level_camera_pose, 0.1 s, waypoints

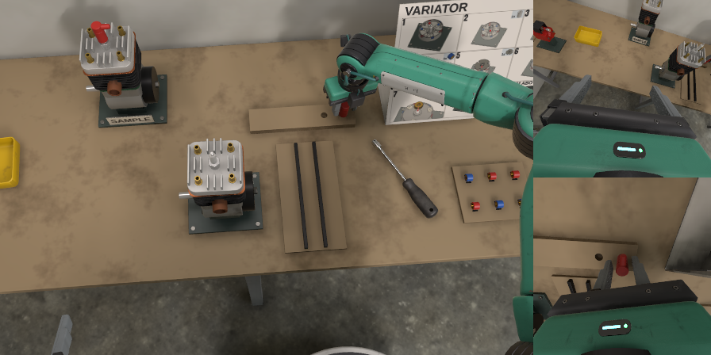R 181 1073 603, 0 100 0, 95 0 31, 36. L -353 750 55, -16 64 76, 98 1 20, 110. Base. Camera 1113, -1 93 37, 100 1 0
R545768401500600500595500531036 L412688264484564576598501520110 B500500500

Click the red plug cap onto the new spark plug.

R545768401500600499595500532000
